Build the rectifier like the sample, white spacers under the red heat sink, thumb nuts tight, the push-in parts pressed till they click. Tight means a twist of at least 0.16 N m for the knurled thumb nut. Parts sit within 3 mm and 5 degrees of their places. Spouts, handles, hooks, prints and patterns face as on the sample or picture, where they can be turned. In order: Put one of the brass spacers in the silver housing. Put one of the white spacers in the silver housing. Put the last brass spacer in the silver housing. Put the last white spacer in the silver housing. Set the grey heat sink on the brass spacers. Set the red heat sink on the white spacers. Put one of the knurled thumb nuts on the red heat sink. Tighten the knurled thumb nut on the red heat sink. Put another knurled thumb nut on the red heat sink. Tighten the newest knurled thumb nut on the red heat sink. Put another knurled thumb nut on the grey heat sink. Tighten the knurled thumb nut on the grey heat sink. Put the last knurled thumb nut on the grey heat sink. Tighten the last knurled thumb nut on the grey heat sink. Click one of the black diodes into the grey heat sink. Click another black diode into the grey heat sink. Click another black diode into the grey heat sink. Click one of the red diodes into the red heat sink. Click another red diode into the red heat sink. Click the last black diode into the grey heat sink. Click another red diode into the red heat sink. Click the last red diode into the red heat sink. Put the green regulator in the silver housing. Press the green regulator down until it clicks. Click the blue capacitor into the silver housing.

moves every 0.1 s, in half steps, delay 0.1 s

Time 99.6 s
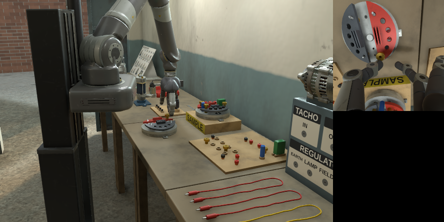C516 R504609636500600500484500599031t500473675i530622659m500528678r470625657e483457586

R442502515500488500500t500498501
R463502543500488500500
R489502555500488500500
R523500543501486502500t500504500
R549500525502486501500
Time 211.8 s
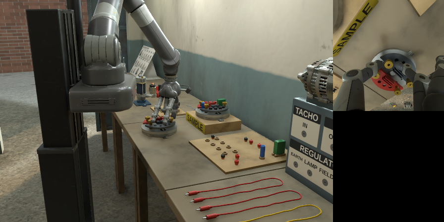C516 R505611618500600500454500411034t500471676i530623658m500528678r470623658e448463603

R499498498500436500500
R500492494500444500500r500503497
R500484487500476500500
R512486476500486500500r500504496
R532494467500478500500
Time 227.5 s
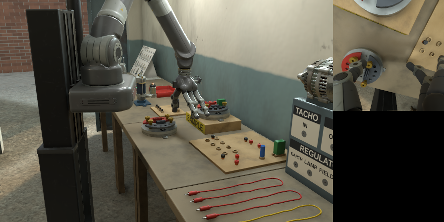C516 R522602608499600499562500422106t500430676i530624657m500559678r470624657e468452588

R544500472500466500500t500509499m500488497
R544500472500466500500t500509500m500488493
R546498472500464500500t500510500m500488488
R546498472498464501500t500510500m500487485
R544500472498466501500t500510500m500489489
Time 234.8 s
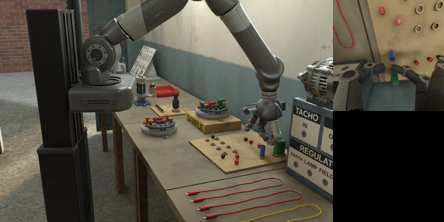C516 R596610534507600501481500598014t500480658i530625657m500517660r470624657e525469523

R486492496501466502500
R491496497501466502500
R491500497500466500500
R490500495500466500500
R492500494500466500500
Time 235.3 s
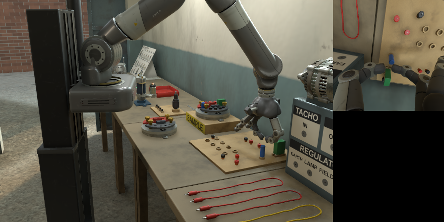C516 R593608533506600503449500586014t500480658i530625657m500517660r470624657e523467517

R494500493500466500500
R495500491500466500500
R496502493500466500500
R495506491500466500500
R497508490500466500500
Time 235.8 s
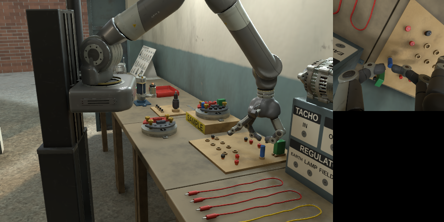C516 R591608531504600505423500564014t500480658i530625657m500517660r470624657e522468511

R500516487501468502500
R503524489501470502500
R505534490500478500500
R505536494500490500500
R503524497
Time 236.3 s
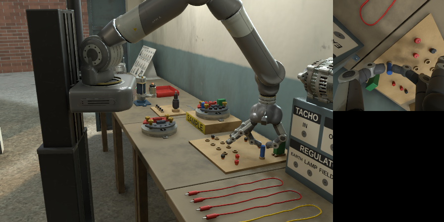C516 R591614528502600506408499539014t500480658i530625657m500517660r470624657e525473506

R502512499499500498500
R500504500
R498500501500500500500
hold
hold
R488492502500508500500
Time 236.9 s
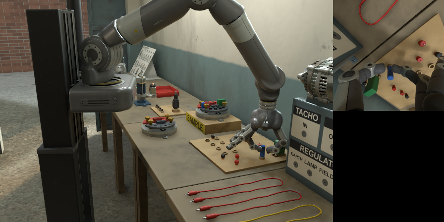C516 R592617528502600506407500538014t500480658i530625657m500517660r470624657e526476505

R475484501500516500500
R470482503500526500500
R468488503500532500500
R468494503500534500500
R468498505500536500500
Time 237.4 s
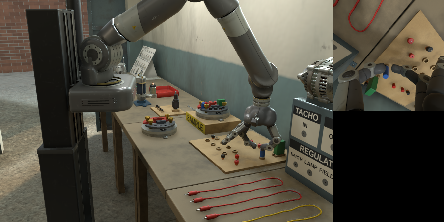C516 R586614529504600505416500555014t500480658i530625657m500517660r470624657e523469508

R468500503500536500500
R470498505500534500500
R470500505501536502500
R472500504501536502500
R472500504500534500500
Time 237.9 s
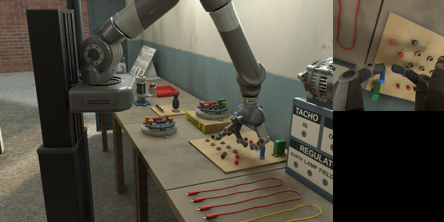C516 R577614530505600504440500580014t500480658i530625657m500517660r470624657e519463514

R473498502500536500500
R474500504500536500500
R475500506500534500500
R476500503498536501500
R476500503499536502500e494490535
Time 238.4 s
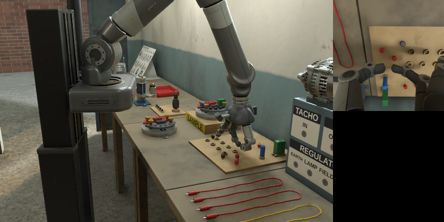C516 R570614531507600502472500596014t500480658i530625657m500517660r470624657e517459520

R478500504501534502500e493492531
R481500506500534500500e493492527
R482502503500536500500e495494525
R484506503500534500500
R492512502500526500500
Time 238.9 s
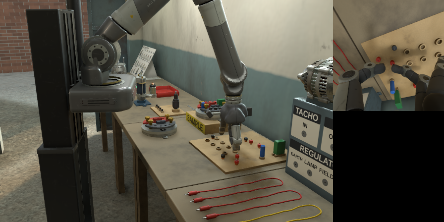C516 R564614532506600500507500600014t500480658i530625657m500517660r470624657e515457529

R496514501500518500500
R500512500
R500508500
R500504500500500500500
hold
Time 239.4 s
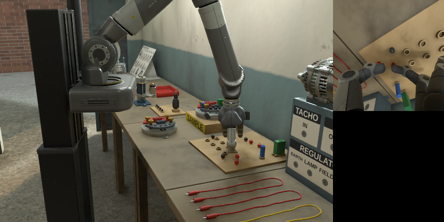C516 R563617532506600499521500598014t500480658i530625657m500517660r470624657e516459531

hold
R494492502500492500500
R486482502500484500500
R480482502500476500500
R476488503500470500500
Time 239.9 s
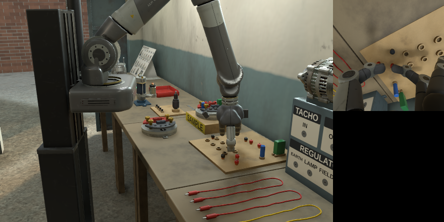C516 R560615533506600500510500599014t500480658i530625657m500517660r470624657e514456530

R472496504500466500500
R472500504500464500500
R472502504500466500500
R472506504500468500500
R480510504500476500500
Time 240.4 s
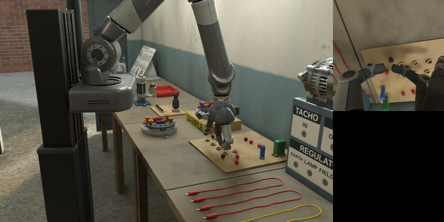C516 R553614534507600501480500598014t500480658i530625657m500517660r470624657e512454527

R486514502501484502500
R494512502
R498508501500498500500
R500504500
R500502500
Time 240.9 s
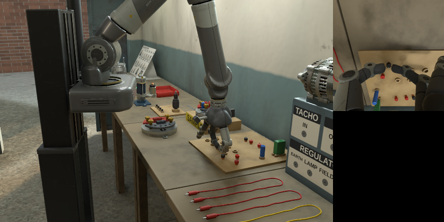C516 R550617534506600502470500595014t500480658i530625657m500517660r470624657e513455525

hold
hold
R505486503499506502500
R510476505499512504500
R516484510497518505500
R518498511498520507500
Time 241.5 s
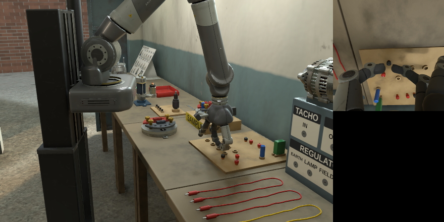C516 R552615535504600501474500597014t500480658i530625657m500517660r470624657e512454526

R516510510500516506500
R509518503499510504500
R504514499499506502500
R502508499500502500500
hold
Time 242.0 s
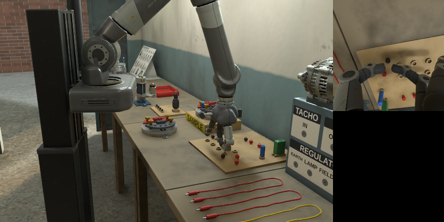C516 R555617537500600500487500599014t500480658i530625657m500517660r470624657e515458529

R498500501
hold
hold
R500510500
R500520500t500505500m500496500
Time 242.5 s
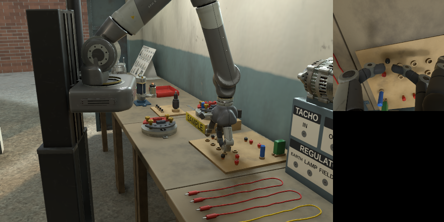C516 R555617537500600500487500599014t500480658i530625657m500517660r470624657e516458529

R502522499m500495500
R500518500t500505500m500495500
R498514501t500504500m500495500
R500508500t500504500m500495500
R500506500t500504500m500495500
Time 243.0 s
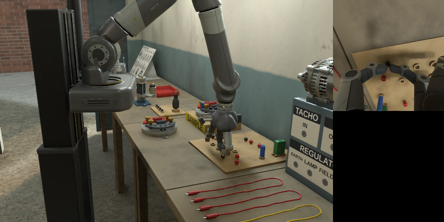C516 R555622537500600500487500599003t500485658i530625657m500512660r470624657e519461530

Rt500504500m500496500
Rt500500499m500498499
R500500500t500502498i500498502m500495497r500497503
R500502500i500496504r500493506
Ri500494505
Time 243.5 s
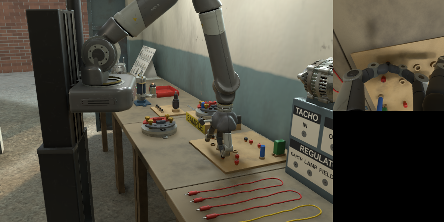C516 R555623537500600500487500599000t500488658i530624657m500507660r470624657e519462530

R500504500t500503498i500494505m500495497r500494505
Rt500504498i500494505m500494497r500493505
Ri500493506r500492505
Rm500493497r500493505
Rt500505497m500492496r500492505
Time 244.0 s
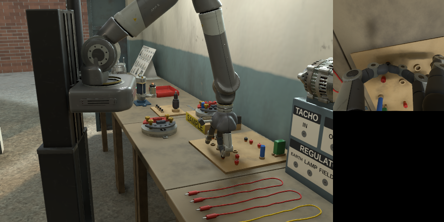C516 R555623537500600500487500599000t500488657i530615666m500507659r470611667e520462530

Ri500497502r500492505
R500500500i500496503m500491495r500492505
R498480501i500496503r500493504
R493456506500502500500i500496503r500494503
R478438523500510500500t500506497i500498501
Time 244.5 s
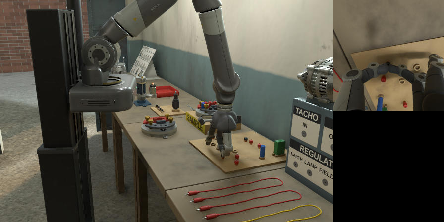C516 R555622537500600500487500599000t500488658i530610669m500507659r470602673e518461530

R461436543500520500500r500496501
R447448562500526500500r500496501
R438466571501530502500i500498501r500497501
R434484574499532502500i500496502
R431494575498532501500
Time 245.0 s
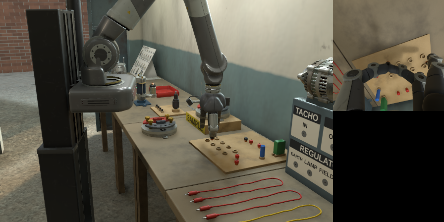C516 R543607550501600500507500600000t500489658i530607671m500507660r470595676e504448539

R431498577500532500500i500496502
R431500577501532502500i500495502
R431500577501534502500e457494565
R431500577501534502500i500495502e452494564
R429500578502532499500i500495502
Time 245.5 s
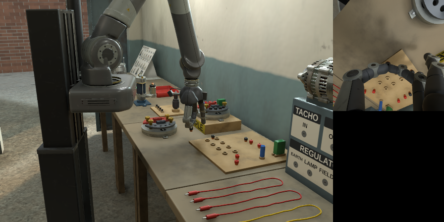C516 R524606571500600499538501592000t500489658i530599674m500507660r470595676e492445557

R431500577502532499500
R431500575501532502500
R431500577501532502500
R431502577500532500500
R434504572500530500500
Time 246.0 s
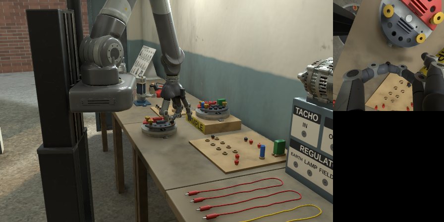C516 R504607593500600500566500575000t500489658i530595676m500507660r470595676e477445573

R450510555502524499500
R469516534502516499500
R486514517
R495508506
R500502500
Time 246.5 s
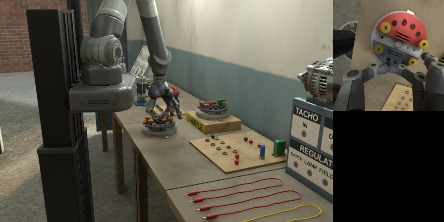C516 R492610606500600500579500561000t500489658i530595676m500507660r470595676e467448583

hold
hold
hold
R501506502500502500500
R501512502
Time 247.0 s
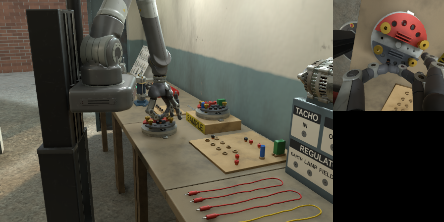C516 R492610606500600500579500561000t500489658i530595676m500507660r470595676e468448583

R501514502
R500512500
R499508498
R500506500
R500508500
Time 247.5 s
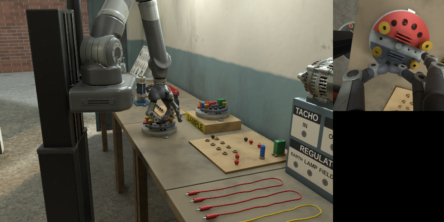C516 R492613606500600500579500561000t500489658i530595676m500507660r470595676e470450585

R500512500
R499514498
R500516500
R499520498
R501522498
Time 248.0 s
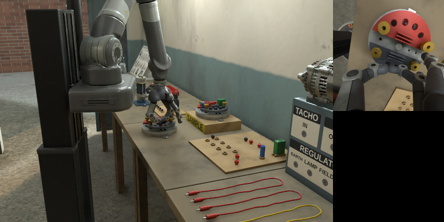C516 R492615607500600500579500561000t500489657i530595676m500508659r470595676e471452587

R502520499
R500522500
R500526500
R502528499
R502528499
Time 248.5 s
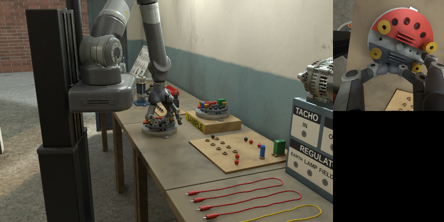C516 R492617606500600501579499561000t500488655i530595676m500508657r470595676e473453587

hold
hold
R500518500t500503500m500495499
R500508500t500500501m500499500
R500502500t500498500m500501500
R501494498t500497500m500503500
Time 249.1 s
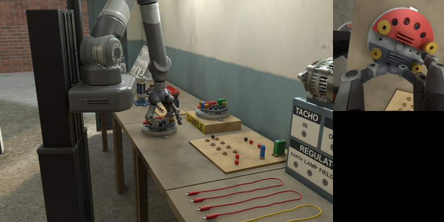C516 R492617606500600500579500561000t500488655i530595676m500508657r470595676e472453587

R507476496500498500500t500496500m500504500
R518460490500494500500i500507497m500506501r500507497
R548460477498486501500t500497502i500518490m500506502r500516491
R575472465498476501500t500497502i500520489m500505502r500517491
R590486459500472500500t500497502i500518488m500504502r500516490
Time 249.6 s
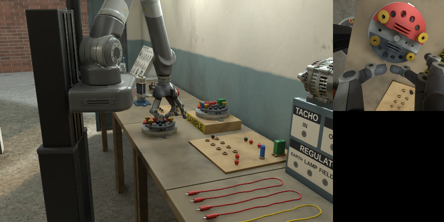C516 R500609603500600500574500567008t500483656i530606671m500514658r470604671e471448581

R595494455499470498500i500513490m500502502r500514490
R595498455498470499500t500498501i500509492r500512491
R595502455498472499500i500506495m500501501
R596502457499472498500i500504497r500504496e552514472
R593500455499470498500r500501499
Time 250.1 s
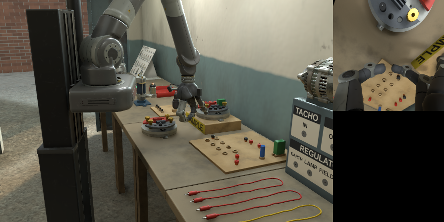C516 R526608590501600499552500585013t500481657i530623658m500517660r470624658e488449571

R593500455499470498500r500501499
R595500455499470498500r500504496
R595500455499470498500
R595500455499472498500
R593500455499472498500r500503498
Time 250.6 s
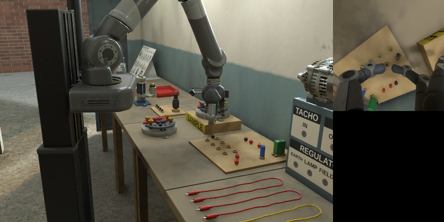C516 R556608577502600499522501598014t500480657i530625657m500517660r470622660e505455558

R594500457501470498500
R593500455501470498500
R595500455501472498500
R595500455501472498500
R595500455499470496500e540538465
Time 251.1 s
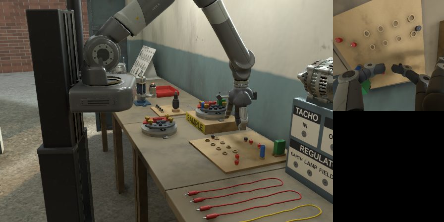C516 R580607565503600500496500600014t500480657i530625657m500517660r470624657e516461547

R593500455499470496500e538542468
R594500457501472498500e539546463
R595502455501472498500
R595506455501470498500
R590518459501470498500
